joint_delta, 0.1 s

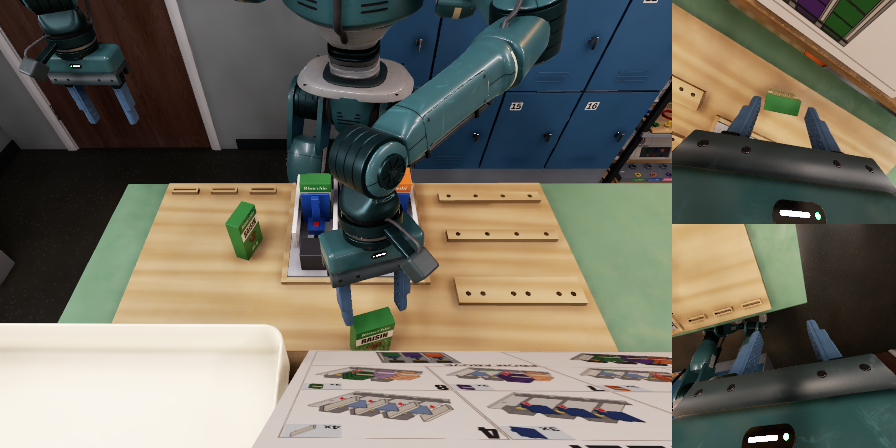R joints 102 75 -97 111 -85 94 -154, 401 -363 1043, -1 -1 -100, 18 -98 1, 62. L joints 95 14 -105 51 -92 76 -112, 654 154 992, 22 12 -97, 49 -87 0, 62. Torso joints 436. Base. Camera 903 164 1447, -63 -15 -76, -21 98 -1

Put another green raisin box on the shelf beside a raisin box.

R500499500499500500500500 L490499498499496490498505 B500500500
